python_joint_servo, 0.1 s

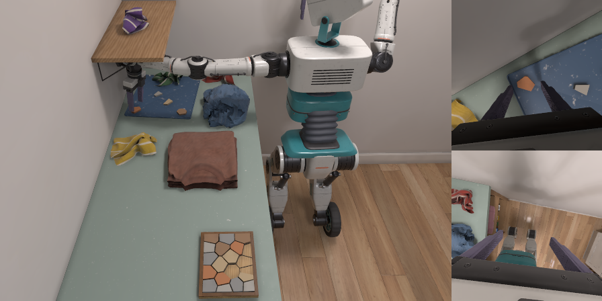R joints 153 8 -115 74 -28 100 -123, 369 -29 375, 0 0 -100, 0 -100 0, 128. L joints 87 96 -86 29 89 -83 0, 155 867 45, 6 13 -99, 92 -39 0, 76. Torso joints 270. Base. Camera -1343 522 1060, 74 -5 -67, -6 -100 0
right.servo_j([2.667, 0.147, -2.009, 1.294, -0.496, 1.737, -2.155])
right.gripper.move(0.128)
left.servo_j([1.522, 1.672, -1.500, 0.514, 1.554, -1.448, 0.008])
left.gripper.move(0.076)
torso.move(0.270)
base.move(0.000, 0.000, 0.000)

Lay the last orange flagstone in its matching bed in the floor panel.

right.servo_j([2.666, 0.146, -2.009, 1.293, -0.496, 1.738, -2.155])
left.servo_j([1.519, 1.659, -1.512, 0.488, 1.568, -1.437, -0.005])
